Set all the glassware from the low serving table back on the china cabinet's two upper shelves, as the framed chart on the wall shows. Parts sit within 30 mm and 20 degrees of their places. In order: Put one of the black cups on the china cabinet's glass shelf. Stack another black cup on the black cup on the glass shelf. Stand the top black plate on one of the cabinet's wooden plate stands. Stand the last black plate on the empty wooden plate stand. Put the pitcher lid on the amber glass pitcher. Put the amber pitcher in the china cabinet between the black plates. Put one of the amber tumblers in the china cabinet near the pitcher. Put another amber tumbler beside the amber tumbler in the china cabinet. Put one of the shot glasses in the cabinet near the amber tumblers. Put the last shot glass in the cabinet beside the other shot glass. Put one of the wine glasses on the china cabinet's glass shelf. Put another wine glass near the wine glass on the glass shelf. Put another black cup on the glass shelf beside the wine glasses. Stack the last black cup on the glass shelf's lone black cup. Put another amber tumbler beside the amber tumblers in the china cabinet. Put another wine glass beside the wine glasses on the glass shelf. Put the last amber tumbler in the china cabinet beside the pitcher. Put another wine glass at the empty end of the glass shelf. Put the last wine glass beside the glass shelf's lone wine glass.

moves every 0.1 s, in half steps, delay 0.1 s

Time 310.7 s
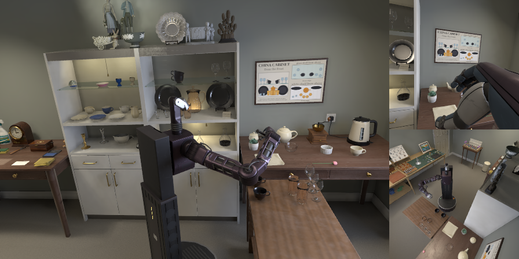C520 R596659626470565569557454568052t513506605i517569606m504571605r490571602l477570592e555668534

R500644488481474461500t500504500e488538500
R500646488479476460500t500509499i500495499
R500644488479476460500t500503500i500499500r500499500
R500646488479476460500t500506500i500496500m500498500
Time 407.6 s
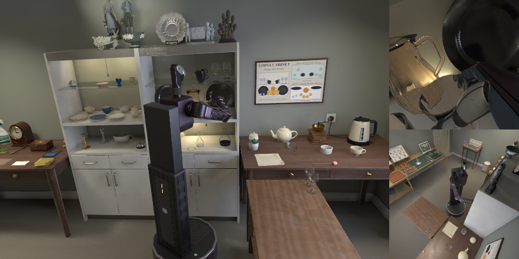C520 R521654820423551538545502589081t514492604i518586605m504586606r489585603l477593583e549649718

R557454455t499499499l500494504e547480463
R566454432t499500500
R558468397l500498501
R542484369
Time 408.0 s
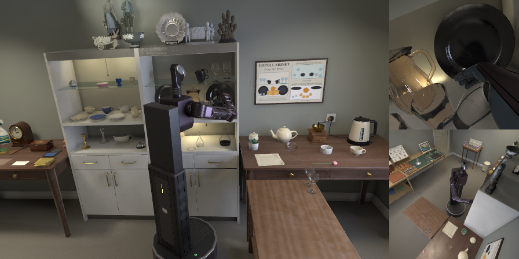C520 R533646810423551538545501589081t513490603i518588605m503589605r489589602l477587586e557646711

R532494352
R528498350l500500501
R524500356l500499501e540508361
R521500371l500500501e528500370
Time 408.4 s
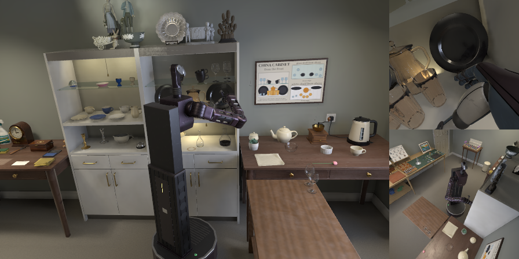C520 R541645782423551539546501589081t512490603i518588605m503589605r489589602l477588586e569650686

R515500400e517494396
R511500430
R502500464
R498500487
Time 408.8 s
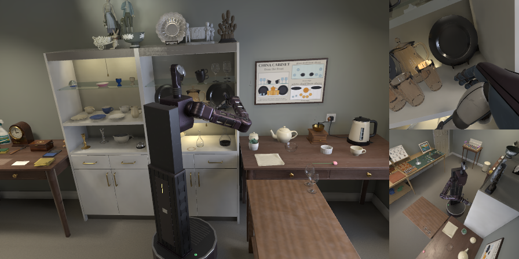C520 R544645763423551538545501589081t512490603i518588605m503589605r489589602l477586587e573650665

hold
hold
B502498496
B507491485
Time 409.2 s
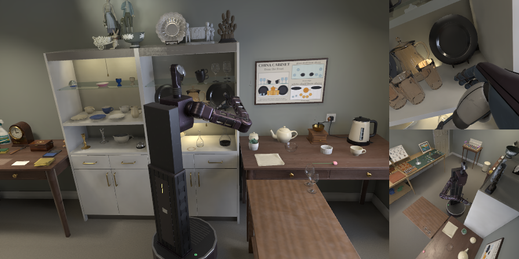C520 R544645763423551538545502589081t512490603i518588605m503589605r489589602l477586587e573649663

R500500500 B514481468
B521472453
B526465441
B528460434
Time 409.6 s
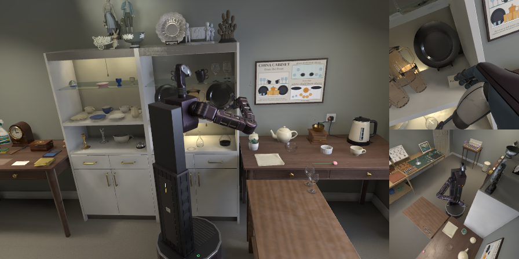C520 R563645752427551546554502584081t512490603i518588605m503589605r489589602l477586587e581649653

B529458429
B529459430
B527463437
B523469448
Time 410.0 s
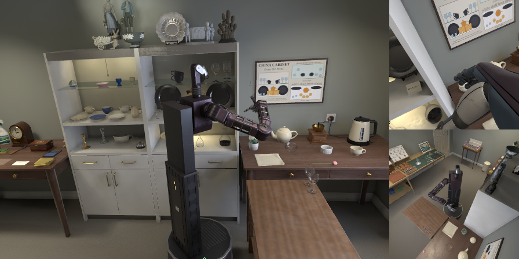C520 R599645726438551560570502571081t512490603i518588605m503589605r489589602l477586587e594649626

B517477461
B509487478
hold
hold
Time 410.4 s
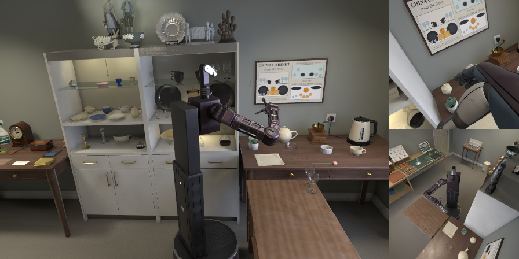C520 R613645711444551565577502564081t512490603i518588605m503589605r489589602l477586587e600649609

hold
hold
hold
hold
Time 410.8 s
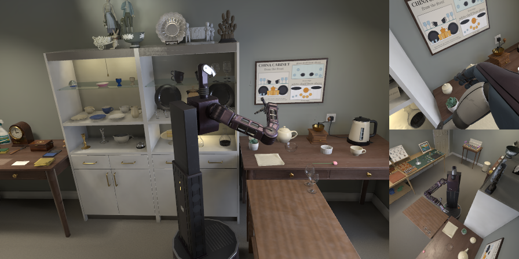C520 R612645712444551565577502564081t512490603i518588605m503589605r489589602l477586587e600649609

hold
hold
hold
hold
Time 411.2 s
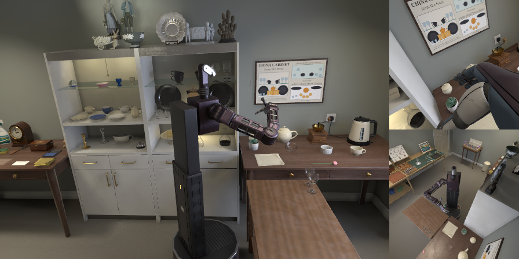C520 R612645712444551565577502564081t512490603i518588605m503589605r489589602l477586587e600649609

hold
R497502501
R496508502e500510500
R496518502e500520500
R497530501e500532500
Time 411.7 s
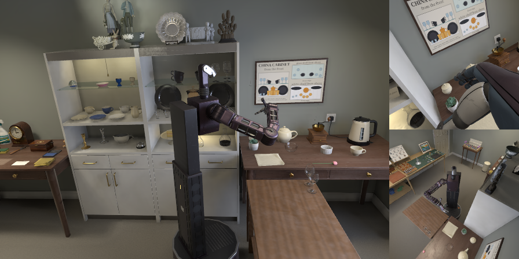C520 R612646712444551565577502564081t512490603i518588605m503589605r489589602l477586587e600650609

R499542502e499540497
R499552502e498548499
R499554502e497550498
R497548501e497546498
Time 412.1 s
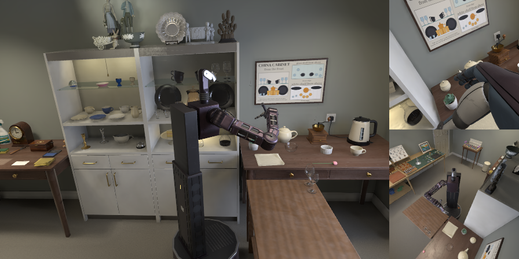C520 R612655712444551565577502564081t512490603i518588605m503589605r489589602l477586587e600658609

R496540502e499540497
R496540502e501540498
R497544501e501544498
R497546501e500548500
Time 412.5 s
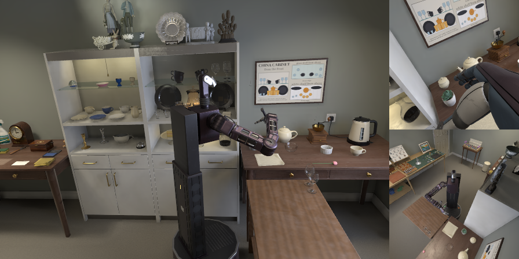C520 R612664712444551565577502564081t512490603i518588605m503589605r489589602l477586587e599666609

R497546501e500548500
R496546502e500548500
R499546502e500546500
R499546502e500546500
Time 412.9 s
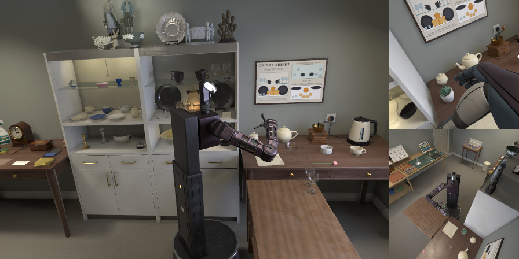C520 R612674712444551565577502564081t512490603i518588605m503589605r489589602l477586587e599676609

R497544501e500546500
R497546501e498548499
R497544501e498546499
R496542502e500542500
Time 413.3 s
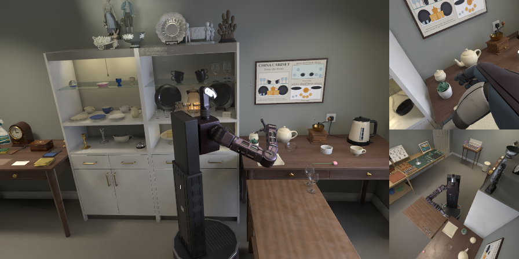C520 R612683712444551565577502564081t512490603i518588605m503589605r489589602l477586587e599686609

R496542502e501542498
R499546502e501546498
R499544502e500546500
R499536502e502542501
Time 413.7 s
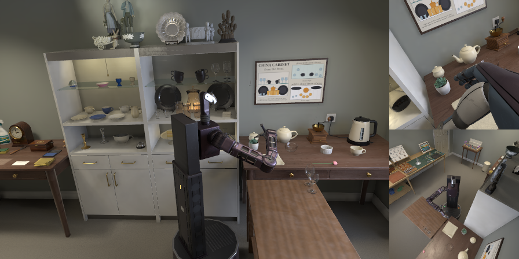C520 R612692712444551565577502564081t512490603i518588605m503589605r489589602l477586587e599694609

R497524501e502532501
R497512501
hold
hold
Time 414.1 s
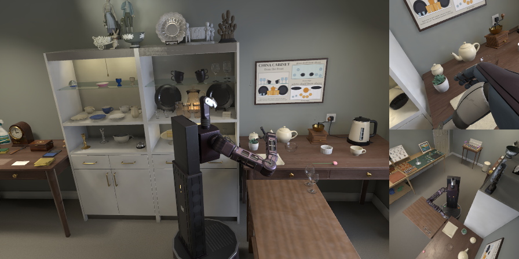C520 R612696712444551565577502564081t512490603i518588605m503589605r489589602l477586587e600701609

hold
hold
R516508481500508500500
R533514459503518499500r500501500
R557522431505532499500
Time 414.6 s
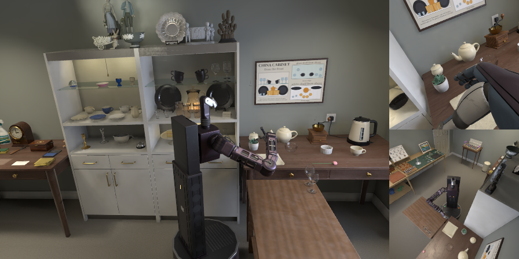C520 R613697711445551566578502563081t512490603i518588605m504589605r489589602l477586587e599701608

R569528415507540500500i500501500m500501500r500501500l499502499
R579534401507546500500
R582536393507548500500t500499500r500501500l500502499
R580536387507550500500
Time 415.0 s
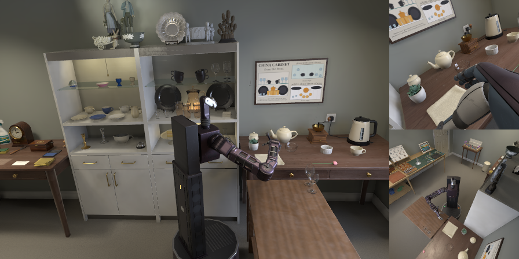C520 R628702695464548580591499541081t512490603i518589604m503589606r489590602l476587586e591700593

R578538388507552500500i500502499m500501499r500501499l500501499
R576538387507552500500
R575538384510554499500
R575536384510554499500
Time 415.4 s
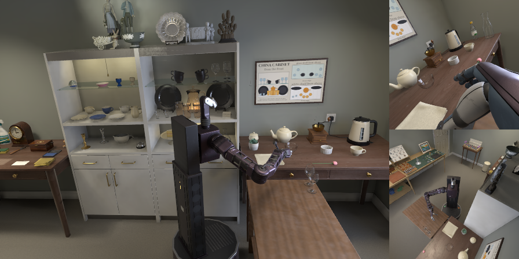C520 R645709673494544590600498508081t512489603i518587605m503590605r489591602l477587586e581695580

R574536386509554501500
R576536387509556501500
R578540388509556501500e470580519
R578552395507554500500e480586537
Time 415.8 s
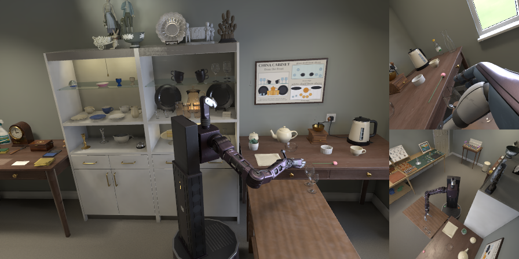C520 R661716650527538589596498472081t512489603i518587605m503591605r489591601l477586587e573701577

R572564413507548500500e495586553
R559584451504536500500e501582566
R540596491503520499500
R524586514
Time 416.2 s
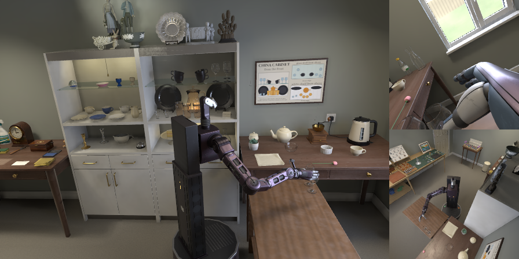C520 R676728632553534578583500444081t512489603i518587605m503591605r489591601l477586587e571716585

R514564520
R506534513
R500514507
hold
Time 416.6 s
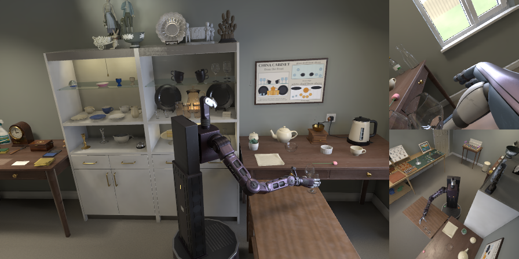C520 R679741634555533576581499441081t512489603i518587605m503591605r489591601l477586587e572724594

hold
hold
R514512520510500494500
R528524540519500488500
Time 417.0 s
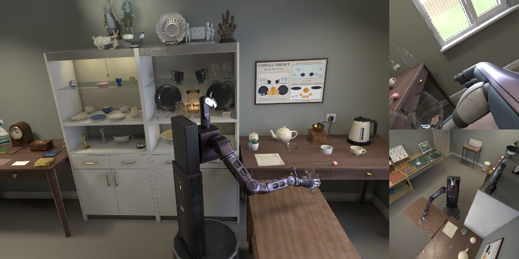C520 R680741634556533576581499441081t512489603i518587605m503591605r489591601l477586587e572724595

R539534556524502484500
R542536559524502484500t500505502i500496501m500495501r500496501l500495503
R538534557519502488500
R532528549510500492500i500497500r500495501l500495502
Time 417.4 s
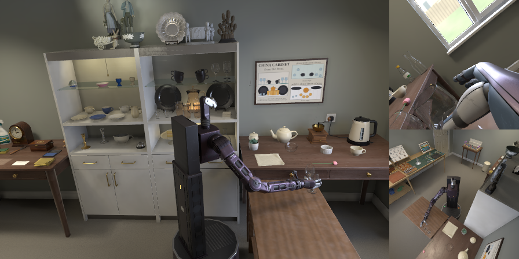C520 R687748645558514580581500441081t512491604i518583606m503588605r489589602l477583588e578729608

R527520541t500507501i500501499m500495500r500495500l500495502
R520516533i500503498r500495500l500495502
R511508520m500496500r500496500l499495501
Rt500503500i500508498m500495500r500495500l499495500
